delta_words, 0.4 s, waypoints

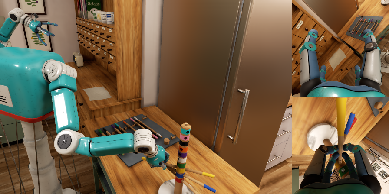R 86 621 682, 40 83 39, 81 -52 28, 13, tips 0 -13 123, 14 0 123, 0 13 122, -13 0 122. L -617 173 1353, 83 55 11, 22 -14 -97, 126, tips 0 73 123, 73 0 123, 0 -73 123, -73 0 123. Base. Camera 1628, 1 41 91, 100 -2 0

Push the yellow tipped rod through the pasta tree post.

R right 7 up 1 near 2 tipaway 0 close 13t501515492i475500484m502474482r524500484 L right 0 B500500500
